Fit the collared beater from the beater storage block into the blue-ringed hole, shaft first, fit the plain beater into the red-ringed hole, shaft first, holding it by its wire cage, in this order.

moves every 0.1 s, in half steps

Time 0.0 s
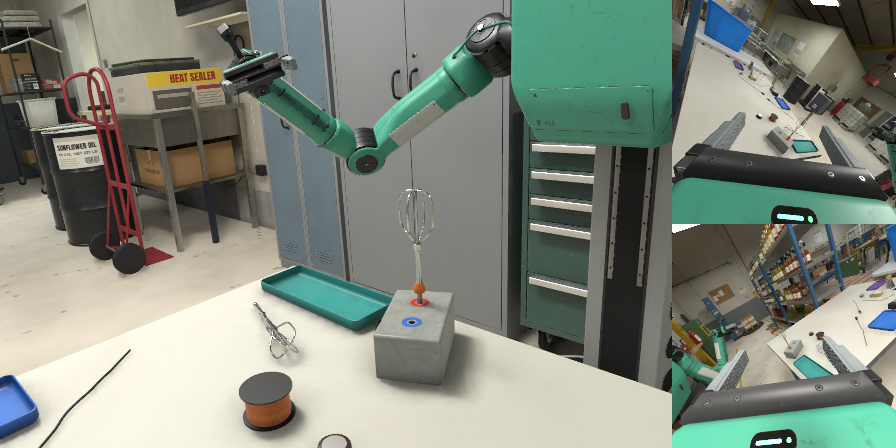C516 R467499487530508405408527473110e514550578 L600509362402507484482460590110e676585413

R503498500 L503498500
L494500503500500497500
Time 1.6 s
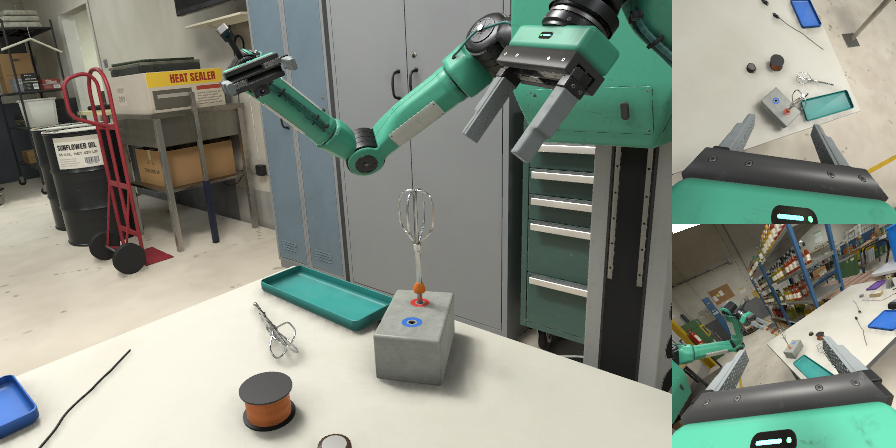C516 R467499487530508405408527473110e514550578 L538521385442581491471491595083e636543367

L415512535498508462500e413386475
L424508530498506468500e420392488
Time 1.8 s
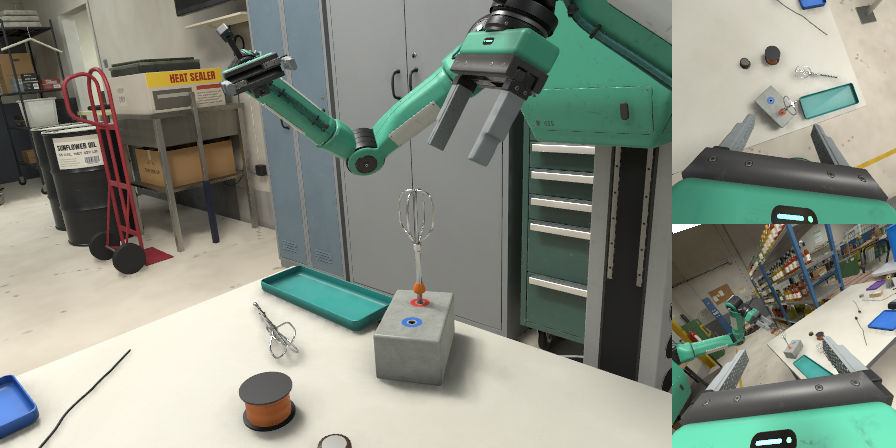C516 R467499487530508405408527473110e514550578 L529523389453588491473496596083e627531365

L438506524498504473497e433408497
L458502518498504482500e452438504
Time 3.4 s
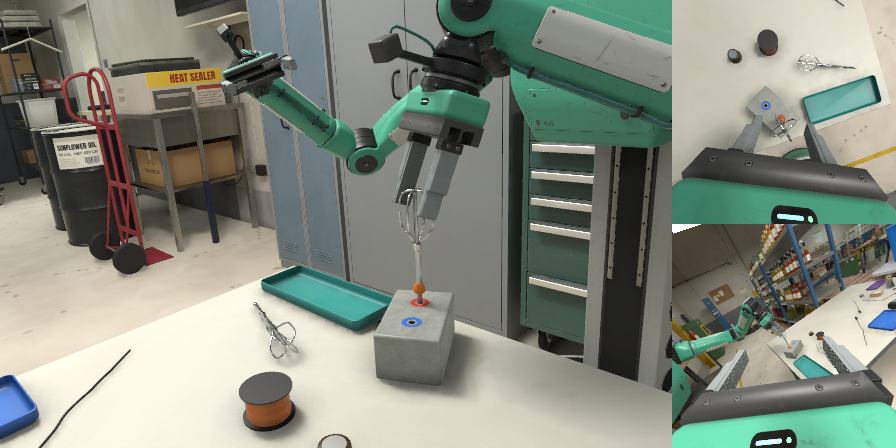C516 R467499487530508405408527473110e514550579 L519537388466593491475500597062e619523365

L490532496
L494520497500500503460
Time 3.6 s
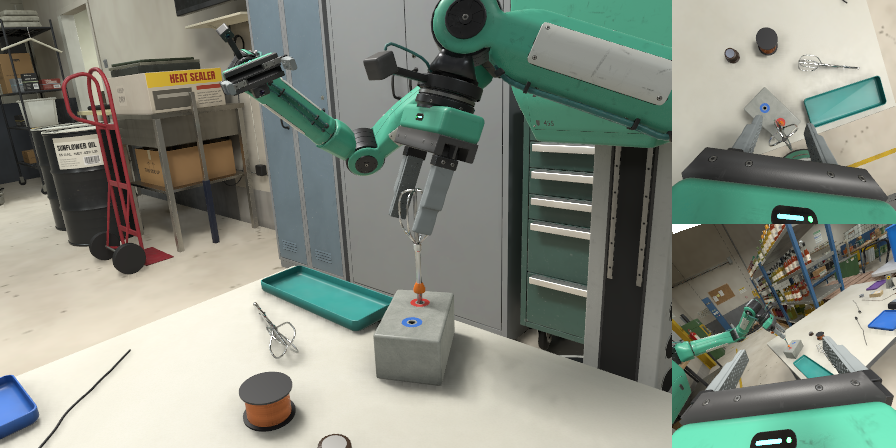C516 R467499487530508405408527473110e514550579 L517542388465593491475500597051e619525366

L499510499500500503460
L501504499500500500460
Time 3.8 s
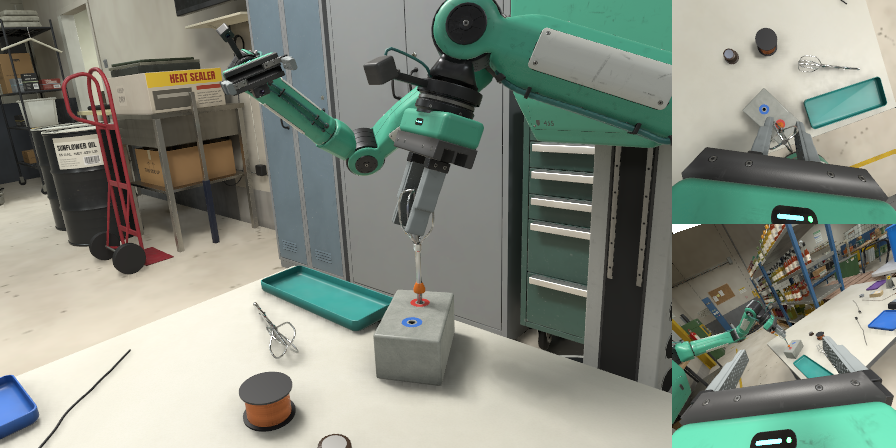C516 R467499487530508405408527473110e514550579 L517542388465593491475500597031e619525366

L503502500
hold
hold
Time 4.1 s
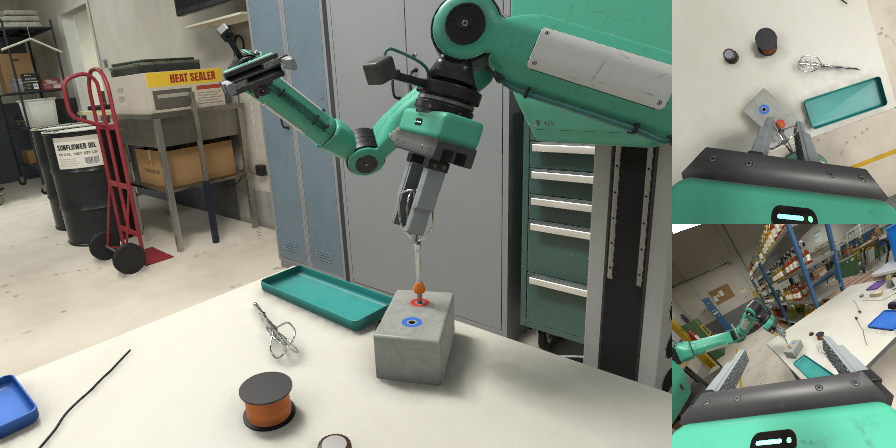C516 R467499487530508405408527473110e514550579 L517542388465593490475500597031e619525366

hold
L503492500
L503480500
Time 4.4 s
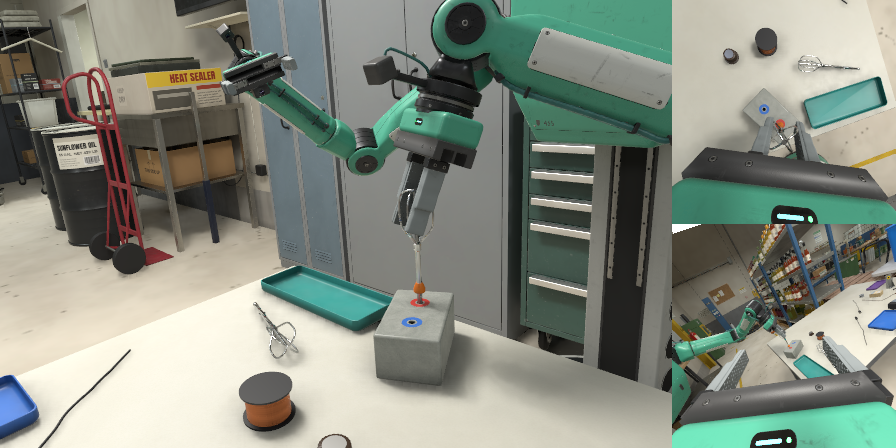C516 R467499487530508405408527473110e514550579 L517542388465593491475500597031e619525366

L503460500
L503448500
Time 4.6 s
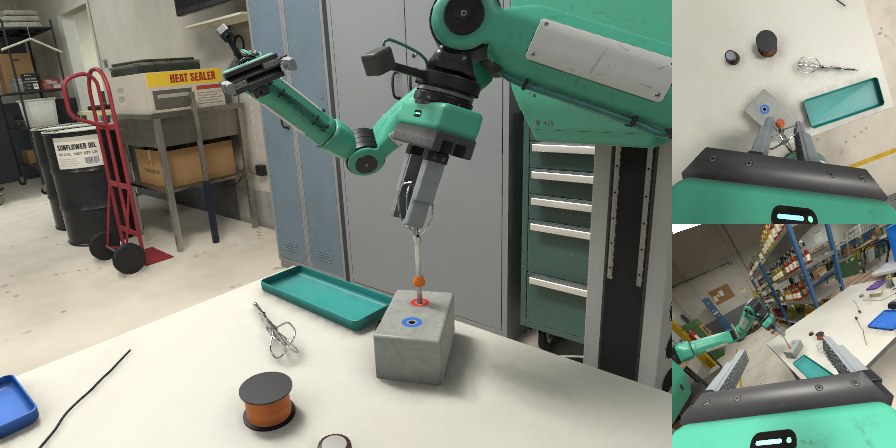C516 R467499487530508405408527473110e514550579 L517539388465593491475500597031e618523366

L501442499
L501446493
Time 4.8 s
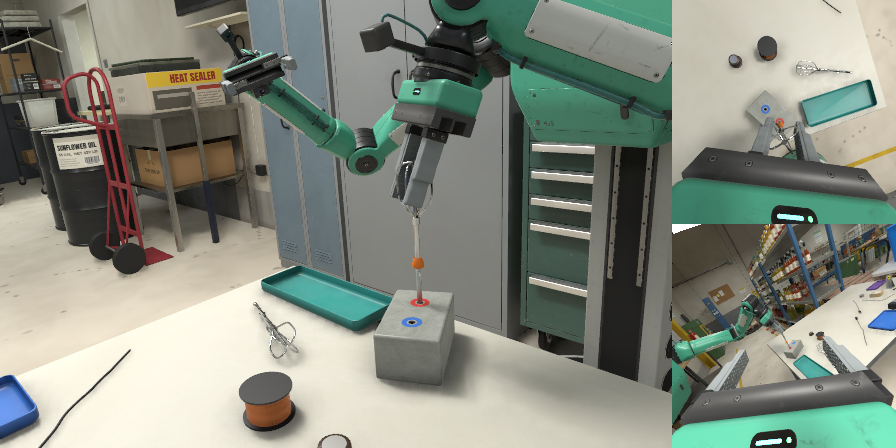C516 R467499487530508405408527473110e514550579 L517533388465593491475500597031e616520366

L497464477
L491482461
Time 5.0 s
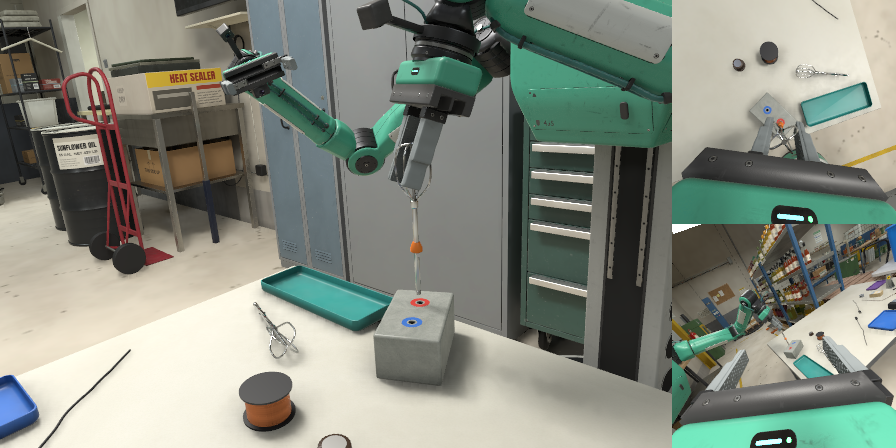C516 R467499487530508405408527473110e514550579 L516529387465593491475500597031e616518365

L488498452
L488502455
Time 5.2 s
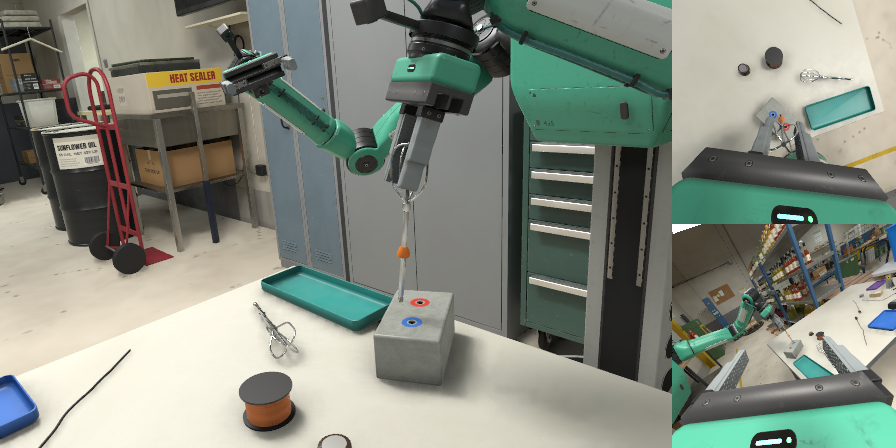C516 R467499487530508405408527473110e514550579 L514529381466593491475500597030e616517365

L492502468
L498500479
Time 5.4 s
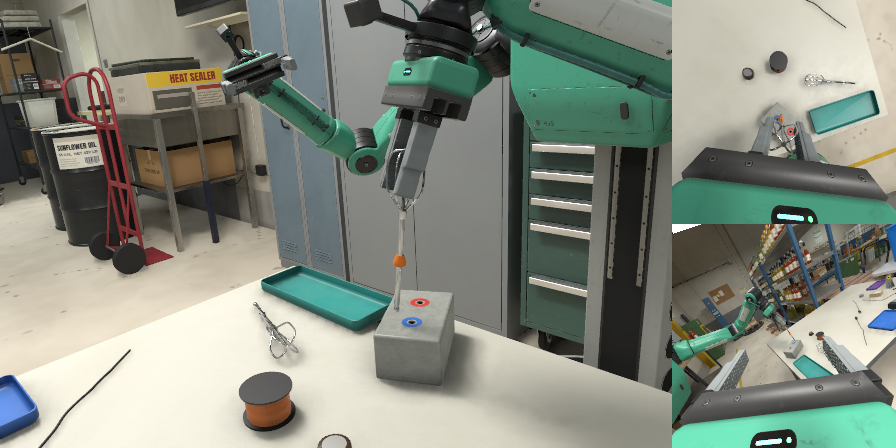C516 R467499487530508405408527473110e514550579 L513529377465593491475500597030e616516365

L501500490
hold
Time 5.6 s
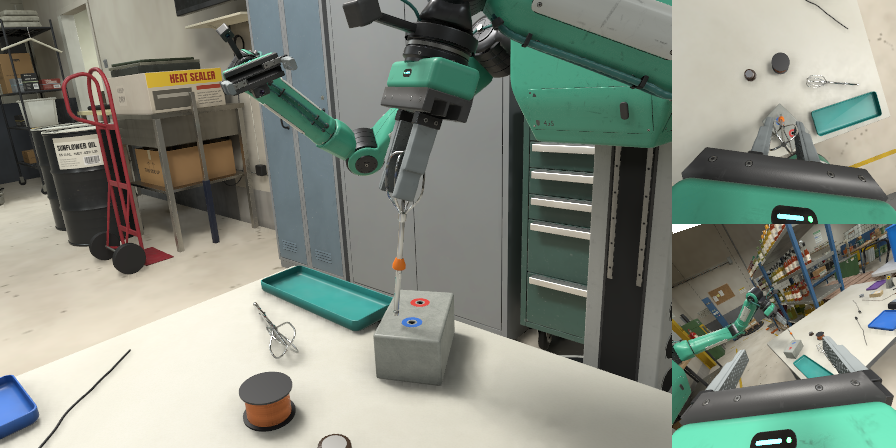C516 R467499487530508405408527473110e514550579 L513529376465593491475500597030e616516365

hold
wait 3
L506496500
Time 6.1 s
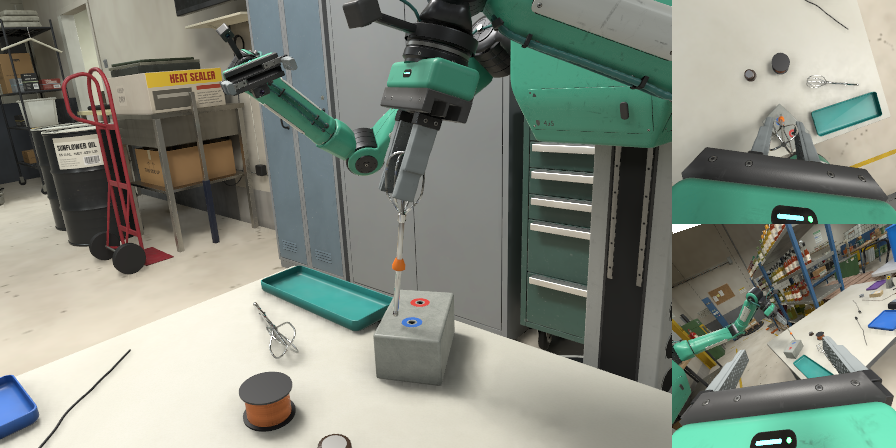C516 R467499487530508405408527473110e514550579 L513529376465593491475500597030e616516365

hold
hold
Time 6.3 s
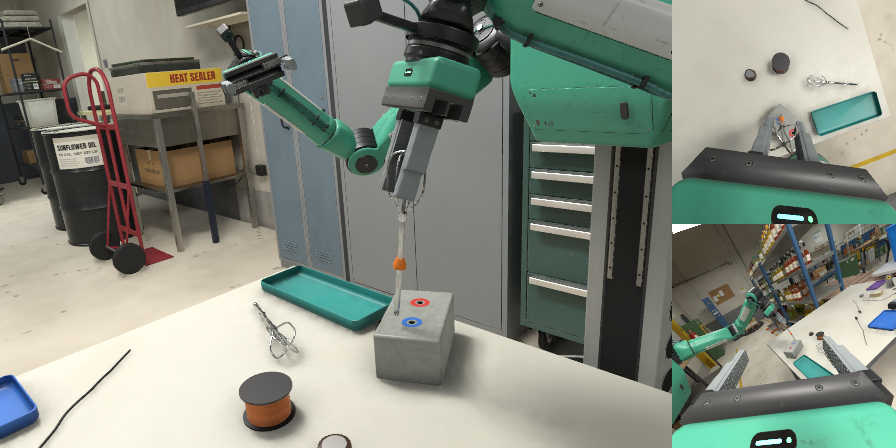C516 R467499487530508405408527473110e514550579 L513529376465593491475500597030e616516365

hold
L503498500500500497500
L503498500501500493500
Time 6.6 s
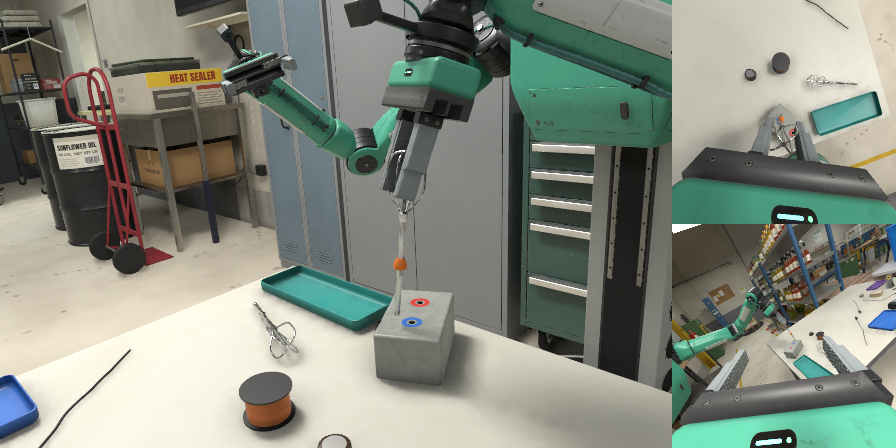C516 R467499487530508405408527473110e514550579 L513529376466594491475500597030e616516365

L504498501503500489500
L507498501503500489500
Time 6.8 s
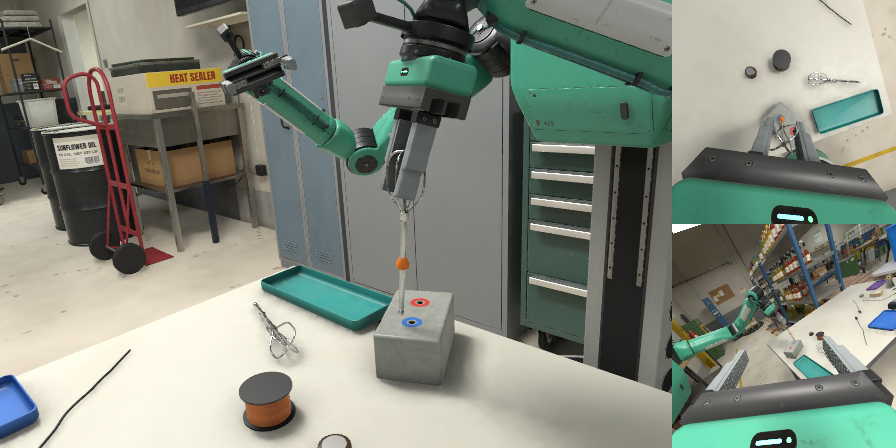C516 R467499487530508405408527473110e514550579 L513529376469595491475501597030e614515365

L504498501501500490500
L503498500501500493500
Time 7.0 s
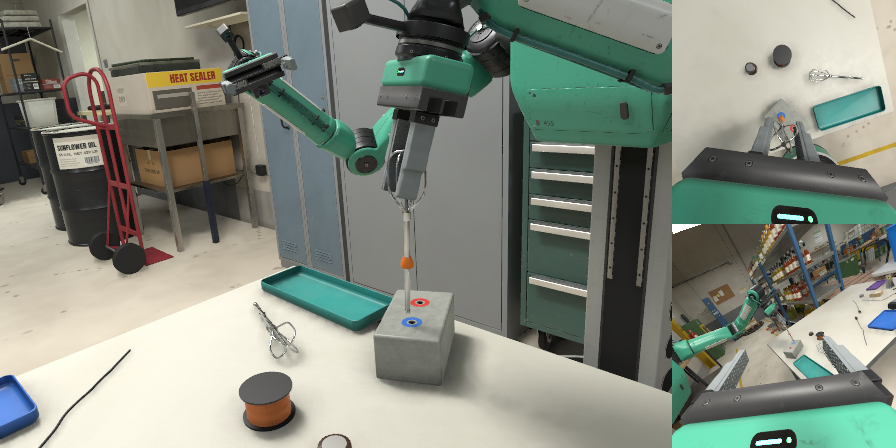C516 R467499487530508405408527473110e514550579 L513529376473596492475501597030e613514366

hold
L506498500
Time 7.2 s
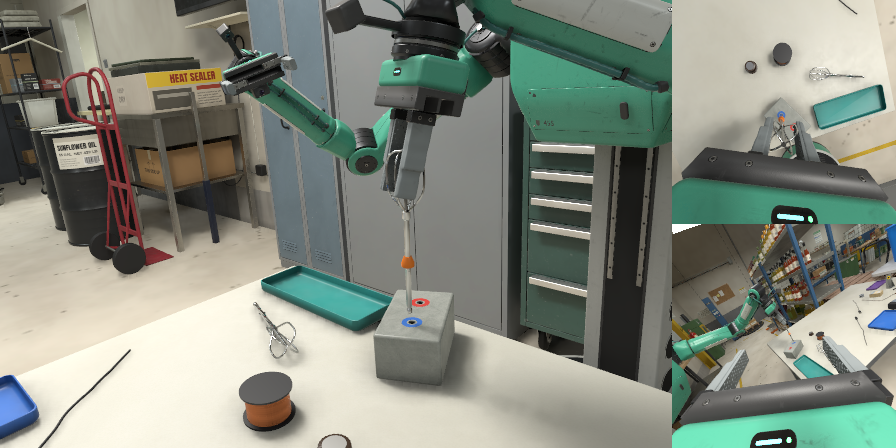C516 R467499487530508405408527473110e514550579 L513529376475597492475501597030e612513366

hold
hold
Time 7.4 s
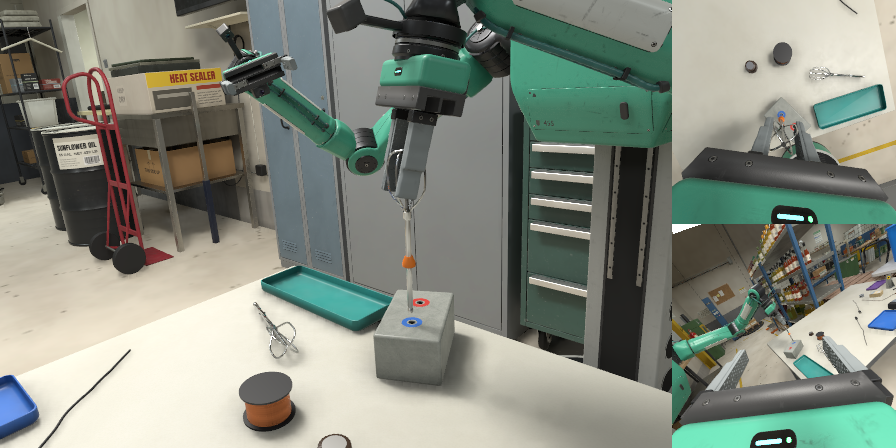C516 R467499487530508405408527473110e514550579 L514529376475596492475501597030e612513366

L503502500
L504506501
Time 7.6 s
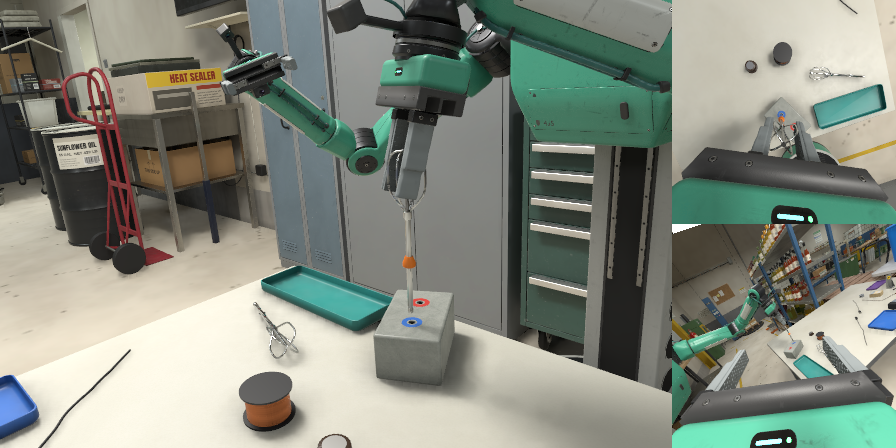C516 R467499487530508405408527473110e514550579 L514529376475596493475501597030e612513366

L504510501
L504510501
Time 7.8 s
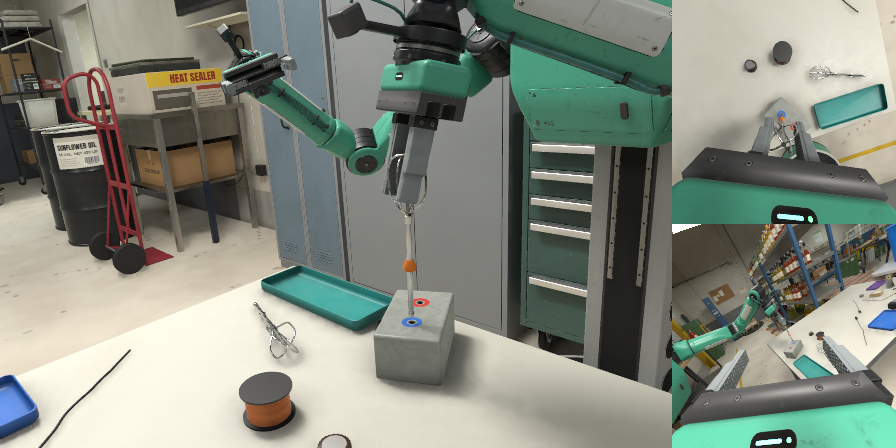C516 R467499487530508405408527473110e514550579 L514531376475596492475501597030e613514366

L503508500
L503508500
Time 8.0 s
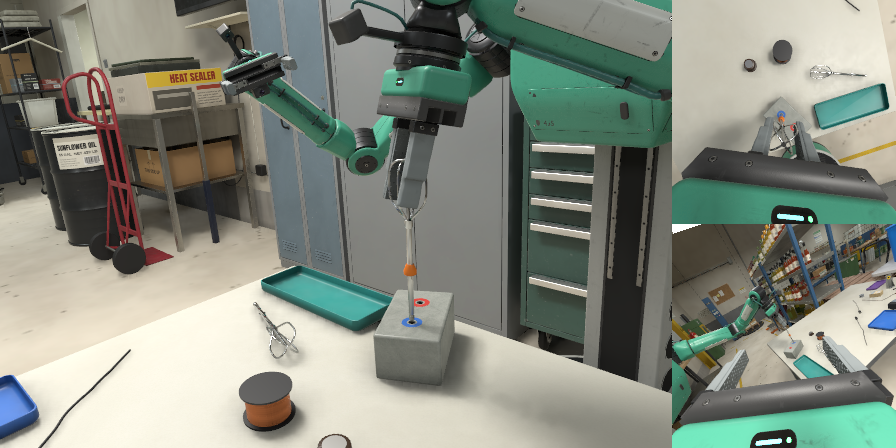C516 R467499487530508405408527473110e514550579 L514532377475596492475501597030e613515366

L503508500
L504508498
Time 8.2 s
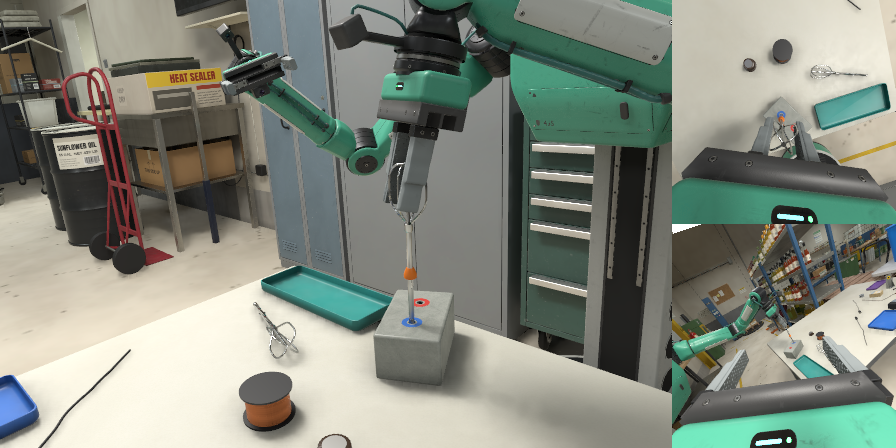C516 R467499487530508405408527473110e514550579 L514533377475597493475501597030e613515366

L504510498
L504510498
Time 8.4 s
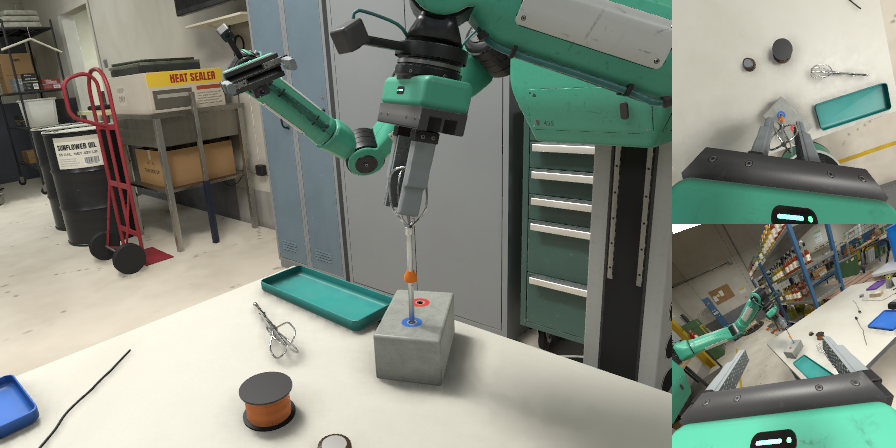C516 R467499487530508405408527473110e514550579 L514534377475596493475500597030e614516366

L503506500
hold
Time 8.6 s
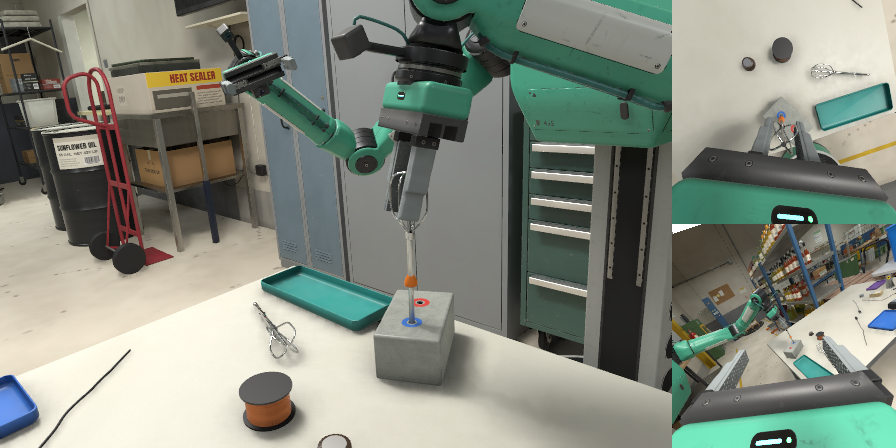C516 R467499487530508405408527473110e514550579 L514535376475596493475500597030e614516366

hold
hold
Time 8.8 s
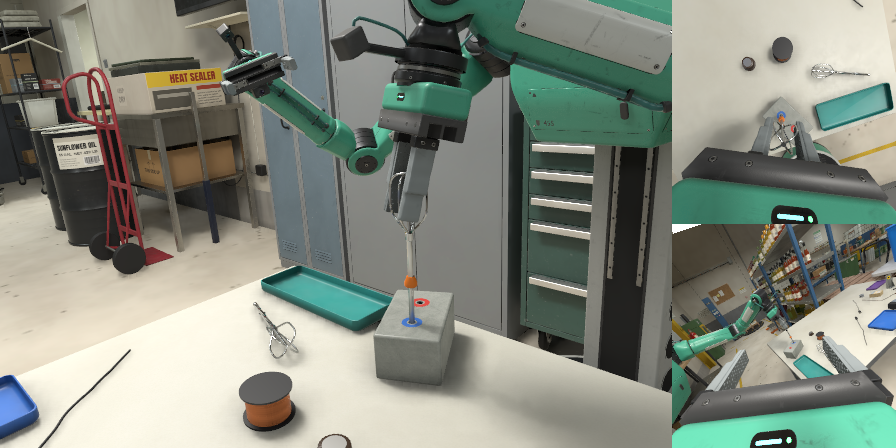C516 R467499487530508405408527473110e514550579 L514535377475596493475501597030e614516366

L503508500
L503520500
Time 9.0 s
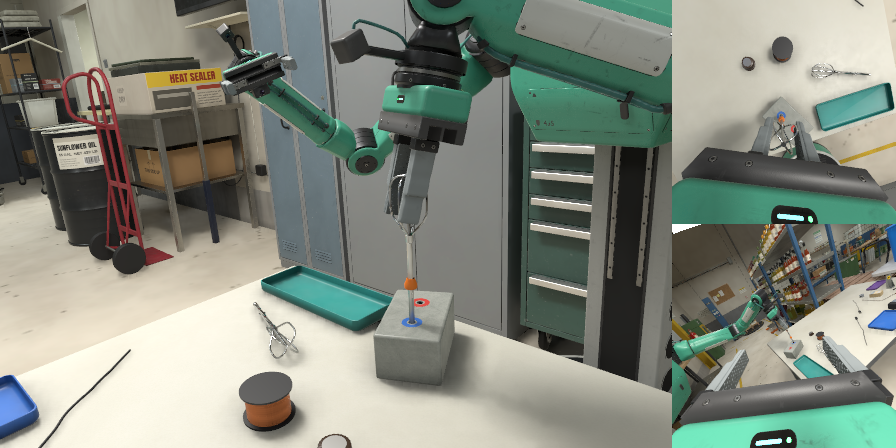C516 R467499487530508405408527473110e514550579 L514537377475596493475501597030e614517366

L504530498
L504530498
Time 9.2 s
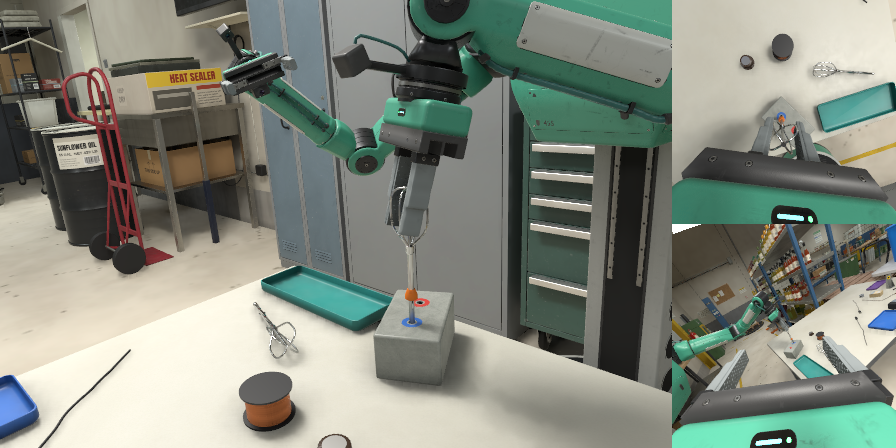C516 R467499487530508405408527473110e514550579 L514540376475596493475501597031e615518366

L504526498
L503518500
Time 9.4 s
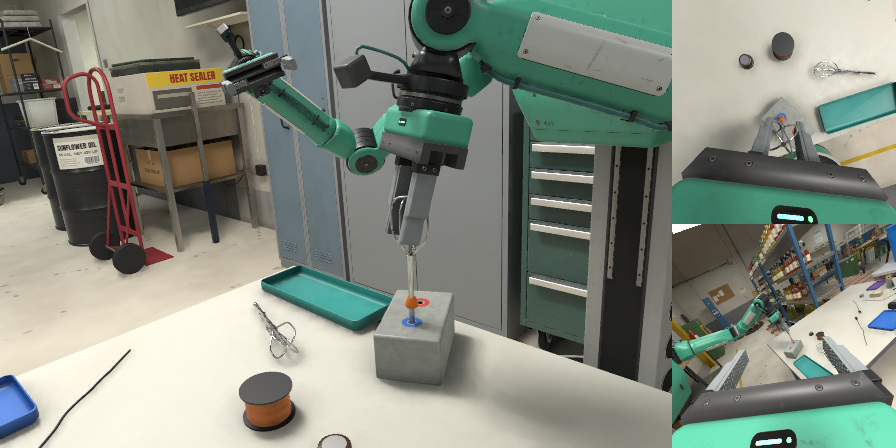C516 R467499487530508405408527473110e514550579 L514542376474596492475501597030e615519366

L503514500
L504510501501500499525
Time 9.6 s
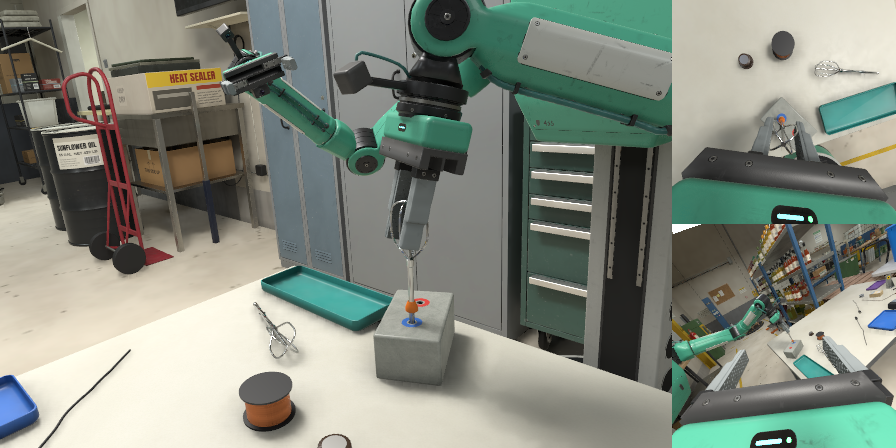C516 R467499487530508405408527473110e514550579 L514543376474596492475501597030e615520366

hold
hold
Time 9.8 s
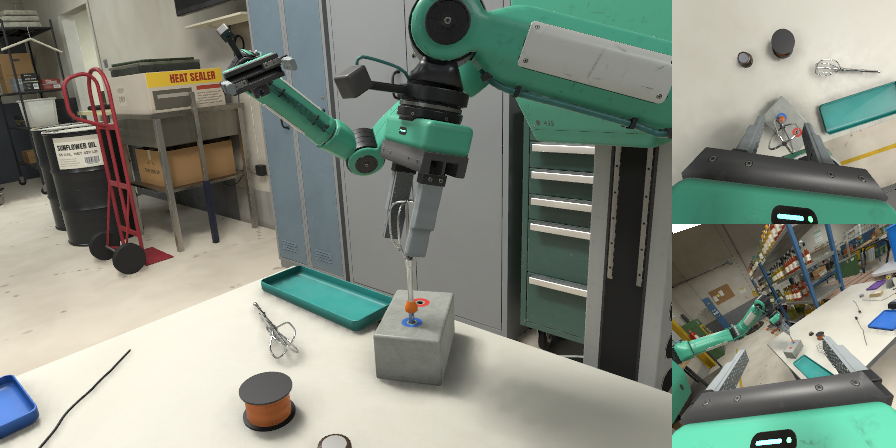C516 R467499487530508405408527473110e514550579 L514543376475597493475501597055e615520366

L503496500e494506506
L503496500
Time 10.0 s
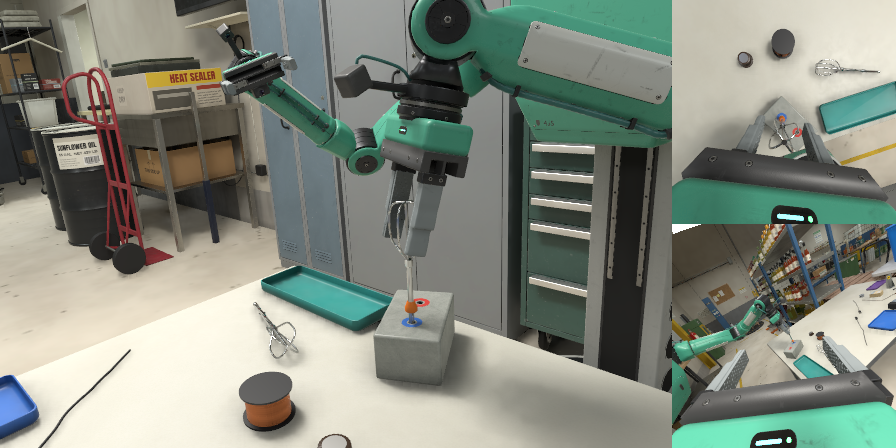C516 R467499487530508405408527473110e514550578 L514543377475597493475500597055e615521367

hold
hold
hold
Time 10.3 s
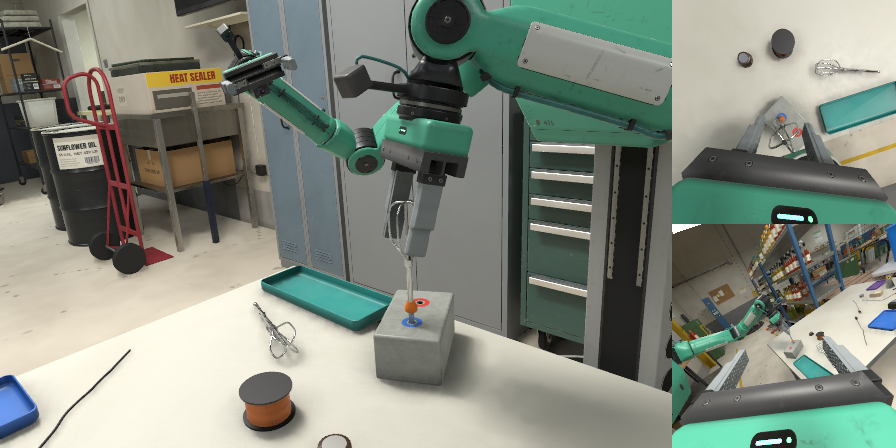C516 R467499487530508405408527473110e514550579 L514543376475597493475500597055e615521367

hold
L506486500
